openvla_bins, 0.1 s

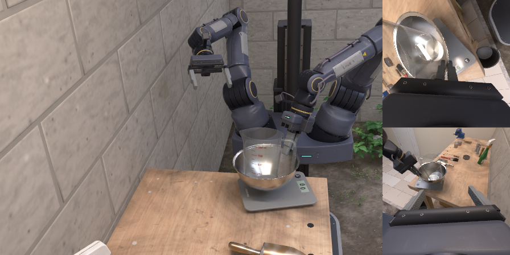R 72 -146 1492, 19 80 -57, -97 7 -22, 110. L 300 73 1371, -28 94 21, 74 7 67, 6. Camera 866, -9 -88 -48

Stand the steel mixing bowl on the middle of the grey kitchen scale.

128 128 128 128 128 128 255 129 128 128 128 128 128 0
